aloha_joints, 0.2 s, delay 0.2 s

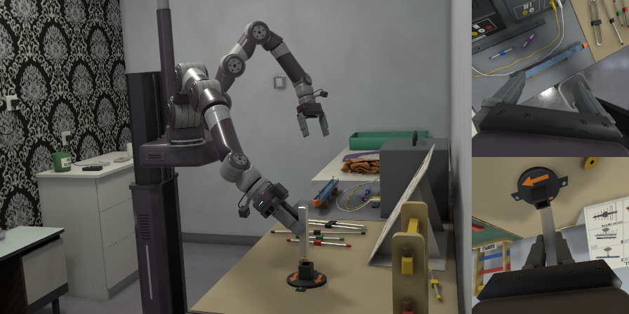R joints 56 46 50 41 79 35 -111, 494 -602 139, 73 -8 -68, 15 99 5, 23. L joints 27 27 2 117 43 38 76, 439 275 266, 25 -34 -91, -67 -73 9, 94. Torso joints 748. Base. Camera 701 -1926 535, -26 95 -16, 97 25 -6
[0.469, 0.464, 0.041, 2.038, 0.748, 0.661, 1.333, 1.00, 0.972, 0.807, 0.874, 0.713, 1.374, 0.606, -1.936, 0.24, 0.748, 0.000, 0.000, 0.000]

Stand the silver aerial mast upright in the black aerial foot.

[0.469, 0.461, 0.043, 2.036, 0.745, 0.662, 1.337, 1.00, 0.979, 0.858, 0.833, 0.709, 1.395, 0.609, -2.038, 0.00, 0.747, 0.000, 0.000, 0.000]
